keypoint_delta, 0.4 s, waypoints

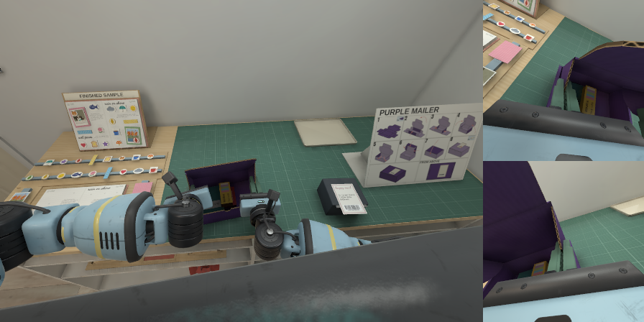R 40 508 375, -13 13 98, 99 8 12, 2. L -155 493 329, -20 59 78, 95 -7 30, 2. Base. Camera 630, 0 74 67, 100 0 0

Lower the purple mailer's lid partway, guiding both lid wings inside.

R504517496503486502494485502 L499514490497486507505486511 B500500500
